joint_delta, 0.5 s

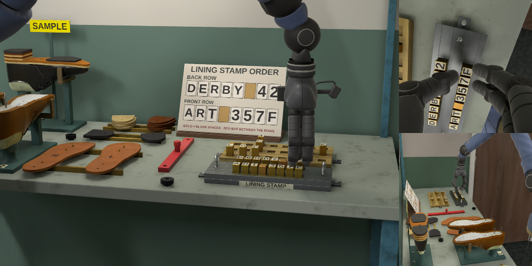R joints 6 134 -56 107 -32 30 -82, 337 -896 874, 3 -1 -100, -100 0 -3, 21, tips 0 -22 177, 15 20 177, -15 22 178. Torso joints 531. Base. Camera -1084 -784 1294, 96 7 -25, 7 -100 -1

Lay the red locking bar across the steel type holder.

R479507616565448472647503t500499500i500502501m500500500 B500500500
